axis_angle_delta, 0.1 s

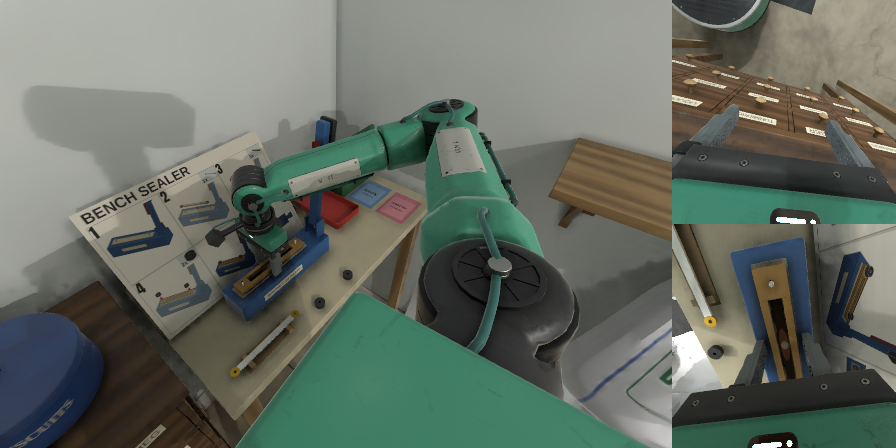R 490 -365 76, 0 0 -100, 100 -9 0, 45. L 396 420 148, 0 0 -100, 0 100 0, 110. Base. Head -56 43. Camera 110 -69 626, 40 -61 -68, -83 -56 1

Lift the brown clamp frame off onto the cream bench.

right position: 0.0 0.0 0.0; rotation: -0.11 0.99 -0.06 0.1; gripper: 2.3
left position: 0.0 0.0 0.0; rotation: -0.48 0.70 0.53 0.1
base: 0.0 0.0 0.0
head: 0.1 0.0
